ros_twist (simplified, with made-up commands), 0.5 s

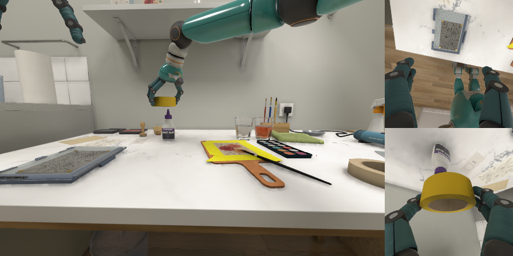R 734 26 919, 50 28 -82, -50 87 0, 89, tips 0 -55 145, 12 51 147, -12 50 146. L 470 237 1023, 0 0 -100, 0 -100 0, 126, tips 0 75 145, 12 -74 147, -12 -74 147. Camera 178 -13 885, 98 -14 -14, -14 -99 0

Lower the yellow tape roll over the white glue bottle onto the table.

right_twist: {linear: {x: 0.009, y: -0.023, z: -0.150}, angular: {x: 0.02, y: 0.01, z: 0.00}}
right_gripper: {position: 0.074}
right_thumb: {thumb_x: 0.000, thumb_y: 0.000, thumb_z: 0.000}
right_index: {index_x: 0.000, index_y: 0.000, index_z: 0.000}
right_middle: {middle_x: 0.000, middle_y: 0.000, middle_z: 0.000}
left_twist: {linear: {x: 0.000, y: 0.000, z: 0.000}, angular: {x: 0.00, y: 0.00, z: 0.00}}
left_gripper: {position: 0.126}
left_thumb: {thumb_x: 0.000, thumb_y: 0.000, thumb_z: 0.000}
left_index: {index_x: 0.000, index_y: 0.000, index_z: 0.000}
left_middle: {middle_x: 0.000, middle_y: 0.000, middle_z: 0.000}
